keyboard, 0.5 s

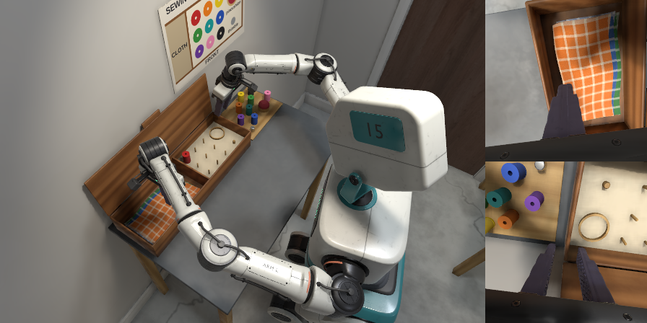R -72 980 945, -22 97 14, -55 -1 -83, 35. L -219 976 542, 0 100 0, -83 0 55, 0. Base. Camera 1107, 1 81 58, 100 -1 0

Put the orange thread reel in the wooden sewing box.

R> d46 f2 w68
